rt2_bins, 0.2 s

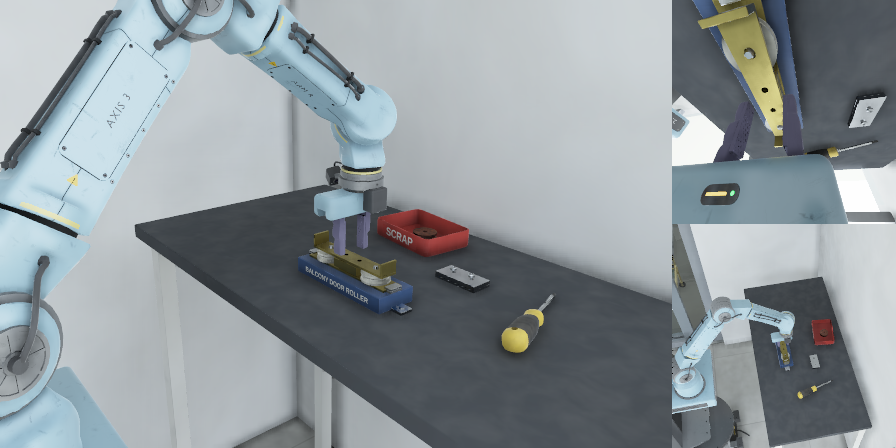R 604 85 71, 0 0 -100, 100 1 0, 36. Base. Camera 9 -577 412, 60 73 -33, 77 -63 1

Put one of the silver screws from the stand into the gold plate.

0 135 124 133 128 128 151 195 128 128 128
